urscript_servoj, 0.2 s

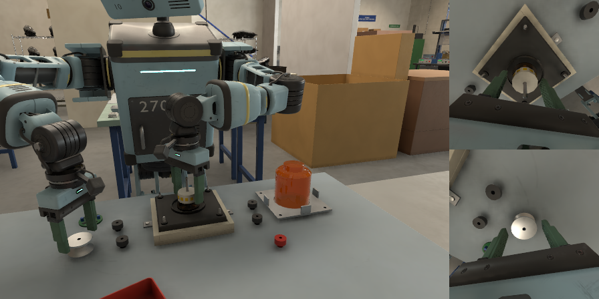R joints 118 40 -117 93 95 -67 -8, 523 -248 39, 0 0 -100, 85 -53 0, 71. L joints 101 12 -89 90 -98 89 20, 464 -5 72, 0 0 -100, -85 -52 0, 68. Torso joints 459. Base. Camera 1128 -97 404, -91 26 -31, 28 96 -1
servoj([2.0591, 0.7035, -2.0503, 1.6181, 1.6660, -1.1769, -0.1402]) # right
rq_move(91) # right
servoj([1.7706, 0.2055, -1.5551, 1.5732, -1.7114, 1.5546, 0.3484]) # left
rq_move(98) # left
set_torso([0.459])
set_base([0.000, 0.000, 0.0000])

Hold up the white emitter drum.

servoj([2.1081, 0.7216, -2.0178, 1.6394, 1.6975, -1.2407, -0.1451]) # right
servoj([1.7716, 0.2054, -1.5539, 1.5720, -1.7099, 1.5558, 0.3472]) # left
rq_move(191) # left
set_base([0.000, 0.000, 0.0002])
